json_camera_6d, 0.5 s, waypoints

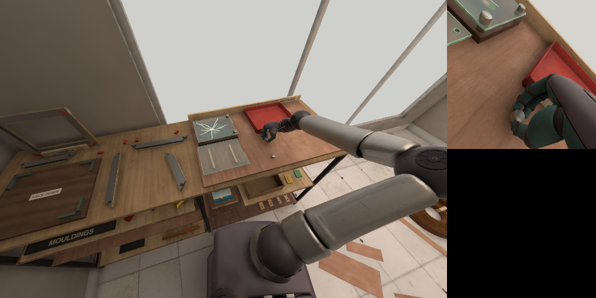R 235 -53 801, 0 64 77, -47 -68 56, 10, tips 14 35 123, 23 62 125, 5 59 124, -10 43 56, -22 41 51. Base. Camera 613, 0 -64 -77
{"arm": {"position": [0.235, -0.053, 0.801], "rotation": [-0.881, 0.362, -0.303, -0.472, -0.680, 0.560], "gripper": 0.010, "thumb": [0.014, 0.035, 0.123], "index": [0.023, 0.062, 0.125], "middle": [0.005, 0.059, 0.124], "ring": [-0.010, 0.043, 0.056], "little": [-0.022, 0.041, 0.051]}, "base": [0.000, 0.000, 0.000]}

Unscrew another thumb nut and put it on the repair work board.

{"arm": {"position": [0.235, -0.049, 0.805], "rotation": [-0.877, 0.368, -0.309, -0.480, -0.676, 0.558], "gripper": 0.035, "thumb": [0.014, 0.021, 0.124], "index": [0.023, 0.075, 0.125], "middle": [0.006, 0.073, 0.125], "ring": [-0.010, 0.042, 0.059], "little": [-0.021, 0.040, 0.054]}, "base": [0.000, 0.000, 0.000]}
